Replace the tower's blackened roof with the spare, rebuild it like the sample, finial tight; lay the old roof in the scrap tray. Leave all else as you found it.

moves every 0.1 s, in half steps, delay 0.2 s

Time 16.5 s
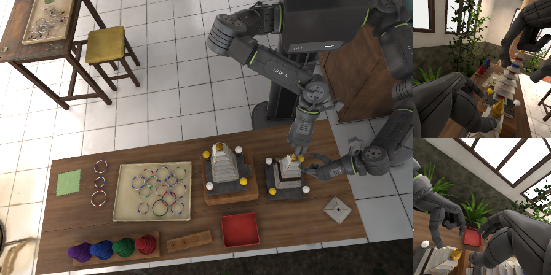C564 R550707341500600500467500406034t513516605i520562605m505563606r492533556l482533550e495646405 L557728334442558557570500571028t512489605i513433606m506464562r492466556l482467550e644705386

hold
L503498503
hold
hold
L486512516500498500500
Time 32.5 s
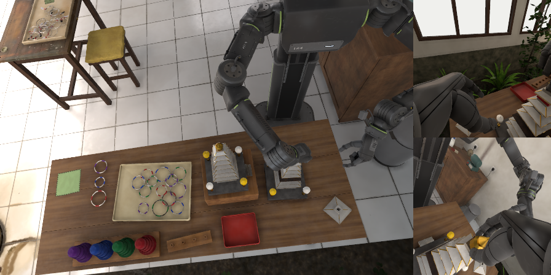C564 R550733341501600500588499547021t515521604i520555605m506555605r491535547l482535543e495679392 L590736340436577498497500600029t512489605i512433606m506463562r492466555l482467550e682703405

R497498505500644500500t500498500i500503500m500503500
R499496506498646499500
R504496506497640497500t500499500i500502500r500500502l500499503
R505496504497620497500t499499500m500501500r500499505
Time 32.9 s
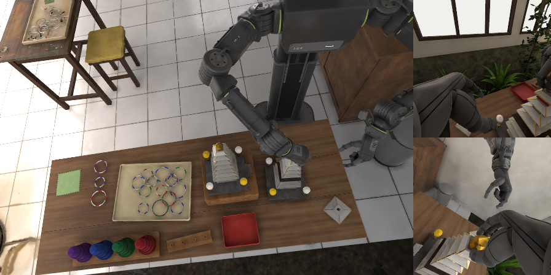C564 R549734340498600501598502481027t514520604i520559605m506559605r491535547l482535543e484673399 L590736340436577498497500600029t512489605i512433606m506463562r492466555l482467550e682703405

R502496505497600497500r500500504l501498505e579372519
R498496504499586497500t499499500r500500502l500500503e572412511
R497498505500588500500r500500502l500500502e543460502
R498498504500606500500l500500501e515510487
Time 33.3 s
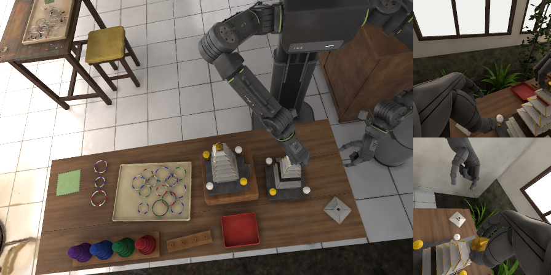C564 R550734341499600500566501425029t514519604i520560605m506560605r491534551l482534547e489653404 L591736340436577498497500600029t512489605i512433606m506463562r492466555l482467550e682703405

R498498499498626499500t499500500r500500502l500500501e503548469
R500494496494640499500r500500502e511570452
R499494497494648499500t499503500i500497500m500497500r500500502l501499502
R500496500497650501500t500505500i500496500m500496500e592522452
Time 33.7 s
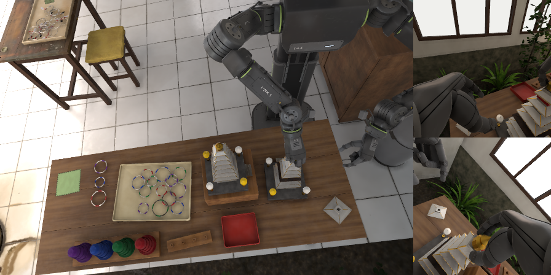C564 R549734341499600502514502401030t513518604i520560605m506560605r491534553l481534548e493650403 L590736340436577498497500600029t512489605i512433606m506463562r492466555l482467550e682703405

R501498503499650502500i500496500e633488464
R502498505499650502500t500501500i500496500m500496500e647484473
R502496505499638502500t501503499i500499500m499500500e642484484
R502496505499596502500t501508498i500498499m500498499r500500498l500500498
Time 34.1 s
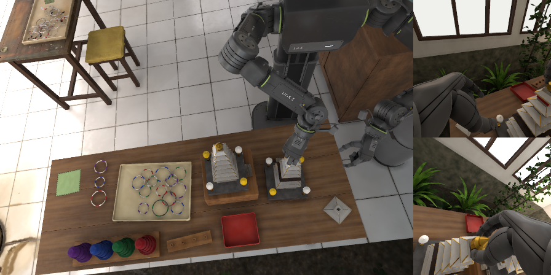C564 R549734341501600501437501422023t512521604i520556605m506557605r492534555l482533550e504655396 L590736340436577498497500600029t512489605i512433606m506463562r492466555l482467550e682703405

R501496503500552500500t501512497i499496499m500496498
R498498504500520500500m500494498r500500498l501500498
Ri499494499m500492498r500500498l501500498
Rt501510497r500500498
